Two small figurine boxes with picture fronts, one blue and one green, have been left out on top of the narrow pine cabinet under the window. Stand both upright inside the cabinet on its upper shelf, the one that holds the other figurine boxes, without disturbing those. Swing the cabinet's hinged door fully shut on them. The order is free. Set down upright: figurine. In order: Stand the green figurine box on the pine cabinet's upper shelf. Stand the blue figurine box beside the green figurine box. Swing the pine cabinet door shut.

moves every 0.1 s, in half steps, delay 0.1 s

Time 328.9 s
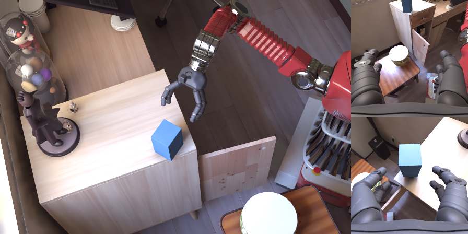C561 R476864453460570441417500556097t518443647i518556647m482556647r482444646e526868552 L636865405413548515523512597126t518574647i518426647m482426647r482574647e722907373

R476550468
R476550468
R478544470t500503500i500498500m500498500r500502500
R482536474t500506500i500495500m500495500r500505500
R486526480r500505500
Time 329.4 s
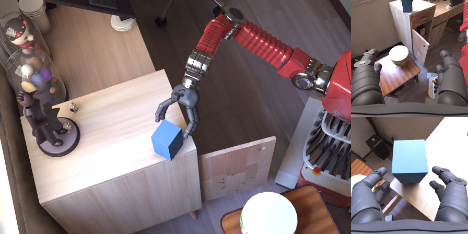C561 R470877444461570440417500555092t518446647i518554647m482554647r482446646e522871548 L636865405413548515523512597126t518574647i518426647m482426647r482574647e722907373

R488520482i500495500m500495500r500505500
R490516484
R494508492t500501500
Rt500499500i500496500m500496500r500504500
Rt500506500i500487500m500487500r500513500
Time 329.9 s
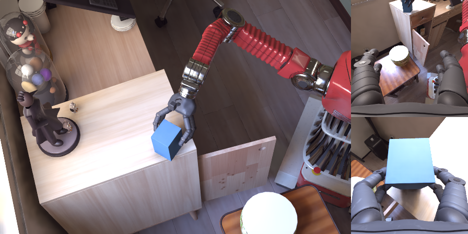C561 R468881441461570440417500555084t518449647i518549647m482549647r482451646e521871546 L636865405413548515523512597126t518574647i518426647m482426647r482574647e722907373

Rt500501500i500498500m500498500r500501500
R500498502500498500500t500504500i500498500m500498500r500502500
Rt500503500i500498500m500498500r500502500
Ri500495500m500495500r500505500
Rt500504500i500495500m500495500r500505500
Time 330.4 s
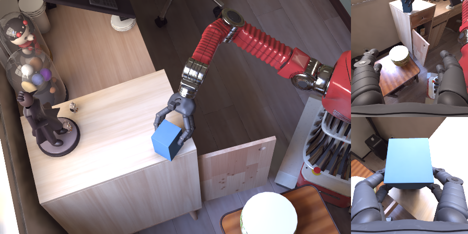C561 R468881441461570440416500554071t518455647i518542647m482542647r482457647e521872546 L636865405413548515523512597126t518574647i518426647m482426647r482574647e722907373

Rt500504500i500499500m500495500r500500501
Rt500505500i500501500m500501500r500499500
Rt500505500m500501500
Rt500505499i500492499m500492499r500509499
Rt500511498i500481497m500480497r500519497
Rt500517497i500471494m500470494r500527495
Rt500517497
R502494502t500517497i500475495m500474494r500526495
R502480500
R502464500
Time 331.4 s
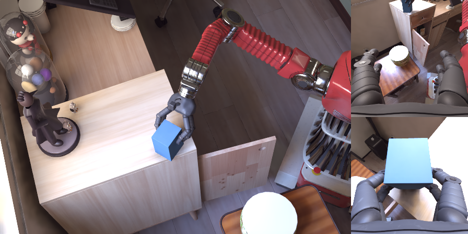C561 R468881441461570440416500554063t518460646i518539646m482538646r482459646e521871546 L636865405413548515523512597126t518574647i518426647m482426647r482574647e722907373

R502458502
R502464502
R500478502
hold
hold
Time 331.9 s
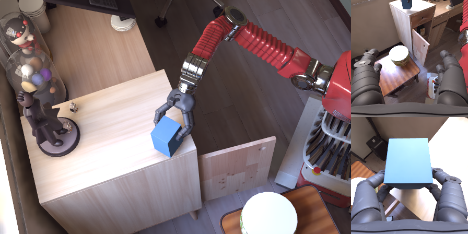C561 R468874441461570440416500554063t518460646i518539646m482538646r482459646e523866544 L636865405413548515523512597126t518574647i518426647m482426647r482574647e722907373

R516496518500506500500
R536494534502512498500
R553492555504516496500
R565492567506520494500
R575492575506522494500
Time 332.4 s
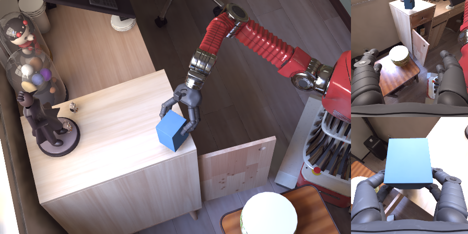C561 R476873449457572445421500562063t518460646i518539646m482538646r482460646e526868552 L636865405413548515523512597126t518574647i518426647m482426647r482574647e722907373

R579494577506524494500
R575504579508524492500
R569516579508524492500
R557538575508520492500
R545558569508518494500
